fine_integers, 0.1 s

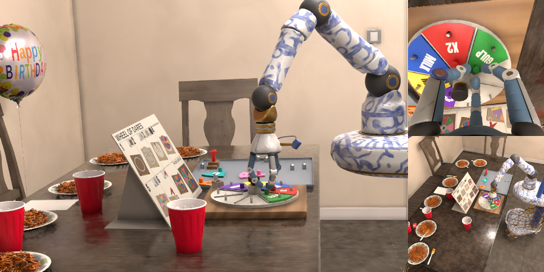R 426 303 836, 0 7 -100, 57 82 6, 23, tips 0 -19 146, 17 10 147, -17 10 146. Base. Camera 304 2194 1292, 16 -97 -16, -99 -15 -5
42644,30310,83629,-9269,-29788,-1011,2264,0,-1941,14622,1672,972,14658,-1667,953,14599,0,0,0

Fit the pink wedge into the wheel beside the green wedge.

42915,28497,86452,-9851,-29593,-973,2338,0,-1999,14621,1679,987,14654,-1691,964,14603,19,-2,0
